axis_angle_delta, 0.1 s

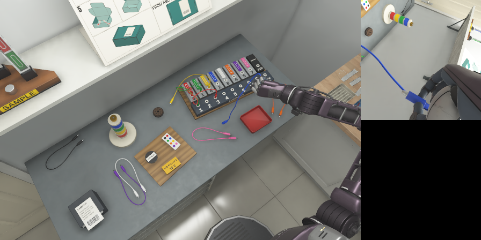R 568 -273 452, 85 -38 -37, 41 91 0, 0, tips 15 29 90, 16 47 92, 6 37 53, -8 36 47, -19 35 43. Base. Camera 286 254 1261, 35 -23 -91, -58 -82 -2

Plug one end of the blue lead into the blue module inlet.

position: 0.0 0.0 0.0; rotation: -0.98 0.21 0.06 0.1; gripper: 0.0; thumb: 0.3 2.4 -1.6; index: 0.5 -2.2 -1.8; middle: 0.0 0.0 0.0; ring: 0.0 0.0 0.0; little: 0.1 0.0 0.0
base: 0.0 0.0 0.0
